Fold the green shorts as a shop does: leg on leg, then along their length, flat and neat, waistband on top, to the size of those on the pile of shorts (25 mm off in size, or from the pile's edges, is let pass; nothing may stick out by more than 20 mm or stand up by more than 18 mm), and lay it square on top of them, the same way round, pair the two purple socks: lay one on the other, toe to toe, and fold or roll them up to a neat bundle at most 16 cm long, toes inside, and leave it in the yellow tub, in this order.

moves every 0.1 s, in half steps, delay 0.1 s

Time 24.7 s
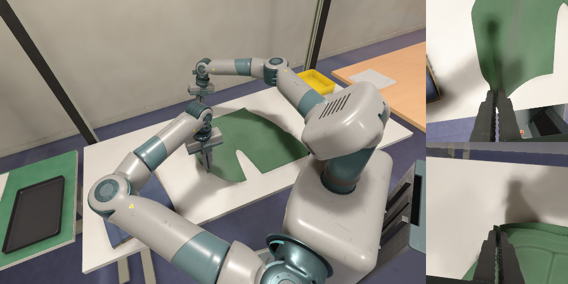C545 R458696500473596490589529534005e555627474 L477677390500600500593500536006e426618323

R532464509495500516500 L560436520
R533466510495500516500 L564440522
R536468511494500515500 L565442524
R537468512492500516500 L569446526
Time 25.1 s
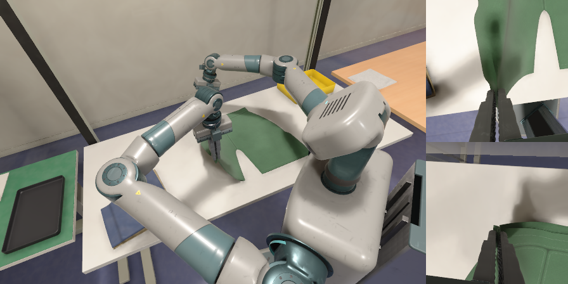C545 R462690502464592487586538533005e565627476 L486667394500600500593500536006e432611330

R540470513492500516500 L570450527
R540474513493500518500 L575456526
R541478514493500518500 L575460526
R540480513493500518500 L576466528e556468548
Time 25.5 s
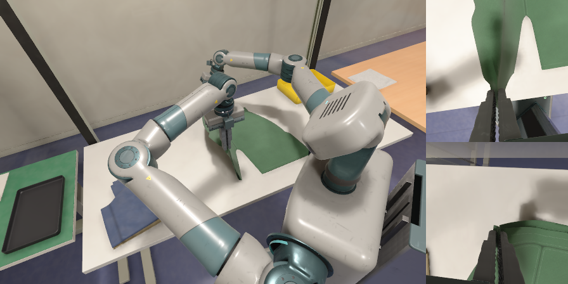C545 R468686505456588483583547532005e574627477 L497659399500600500593500536006e439605338

R541482514495500516500 L576470528e556458541
R540484513494500515500 L573476528e559446536
R537486512495500514500 L568480524e557452532
R532490509494500512500 L560484520
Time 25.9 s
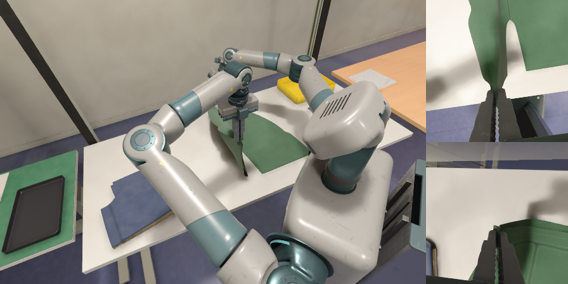C545 R475683507449583480578555530005e583629478 L509654403500600500593501536006e449599345

R526492508497500510500 L550488517
R519494506498500507500 L537492512
R514494502499500506500 L526494508
hold
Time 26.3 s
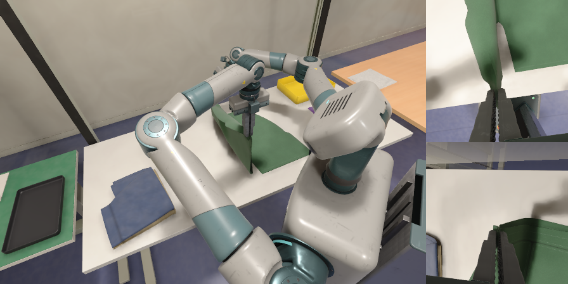C545 R479682509444580478574560529005e590631477 L518652407500600500593500536006e457594350

L509496498
R502496499
hold
hold
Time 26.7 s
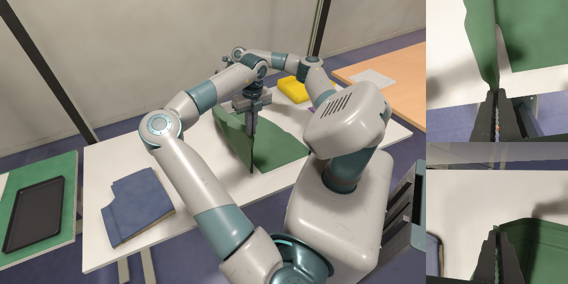C545 R480682509443579478574561528005e590631477 L519652407500600500593500536006e457594350

hold
hold
hold
hold
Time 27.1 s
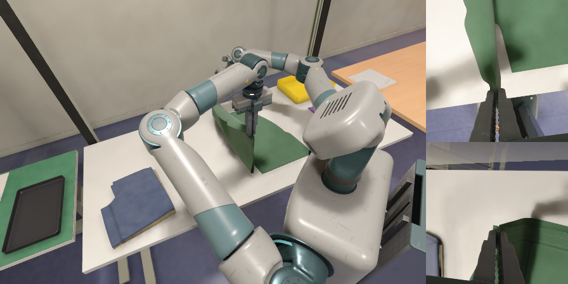C545 R480682510443579478574561528005e590631477 L519652408500600500593500536006e457594350

hold
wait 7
R498496497 L499498496
L496498495 B499499500
R495496496 B499498500
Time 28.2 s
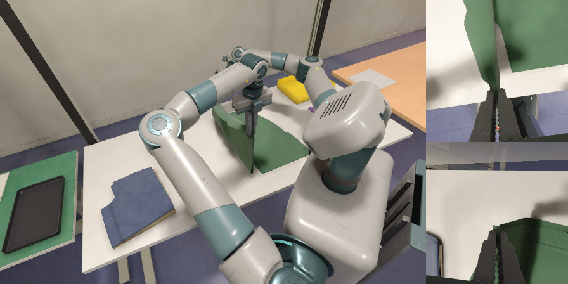C545 R480682510443579478574561528005e590631477 L519652407500600500593500536006e457594350

R494496495 L495498494 B498497500
R492498493 L494496495 B498497500
R490498493 L490498493 B497496500
R488496491 L487496490 B497496500
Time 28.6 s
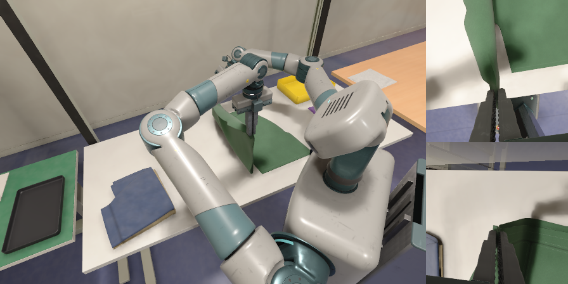C545 R480682510443579478574561528005e590631478 L519652408500600500593500536006e458594350

R486496491 L486498491 B496495501
R484496492 L484498489 B496494500
R481496492 L482498489 B495493500
R481496492 L482498489 B495493500
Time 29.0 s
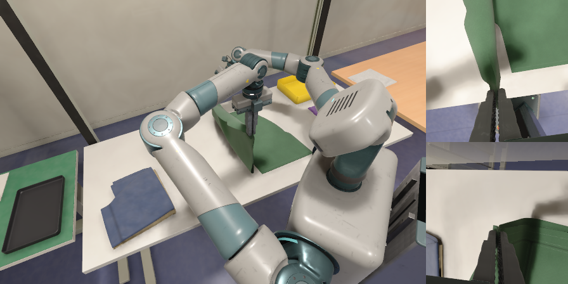C545 R480682510443579478574561529005e591631479 L519652408500600500593500536006e458594349

R479498488 L479498488 B494493500
R475496486 L475496486 B494492500
R474496485 L474496485 B493491500
R472496486e473494500 L472496486 B493491500
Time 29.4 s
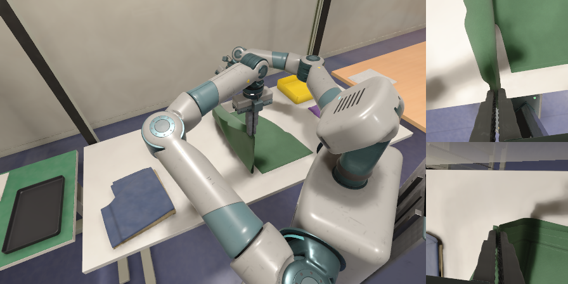C545 R480682510443579478574561529005e592631480 L520652408500600500593500536006e459595349

R472498486 L472498486 B493490500
R469496486 L471498484 B492490500
R466496485 L468498484 B492489501
R466496485 L468498484 B492489501
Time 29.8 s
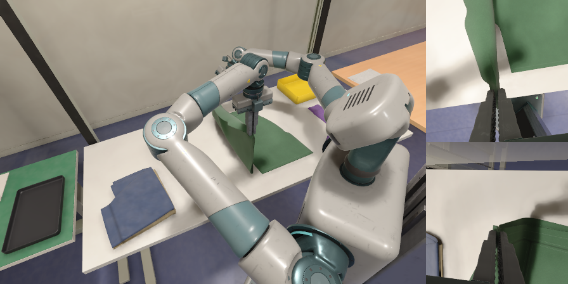C545 R480682510443579478574561529005e593630482 L520652408500600500593500536006e460595348

R465494484 L464498482 B491488500
R464498482 L464498482 B491488500
R464496482 L466498481 B491487500
R462496483 L463496480 B491487500
